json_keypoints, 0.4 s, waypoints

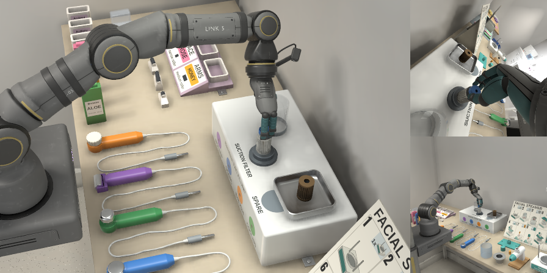R 593 0 83, 1 0 -100, -23 -97 0, 18, tips 14 23 104, 19 53 105, 3 55 105. Base. Camera 249 -866 960, 17 70 -70, 97 -25 -1
{"arm": {"points": [592.6, -0.3, 203.1, 597.6, 18.0, 83.1, 588.8, -18.9, 83.1], "thumb": [13.6, 23.1, 104.5], "index": [18.7, 52.8, 105.3], "middle": [3.1, 54.7, 104.6]}, "base": [0.0, 0.0, 0.000]}

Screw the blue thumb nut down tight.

{"arm": {"points": [591.9, 1.0, 203.3, 594.2, 12.2, 83.3, 588.8, -10.3, 83.3], "thumb": [14.4, 31.2, 102.4], "index": [17.2, 48.5, 103.7], "middle": [3.7, 53.1, 103.7]}, "base": [0.2, 0.1, 0.000]}
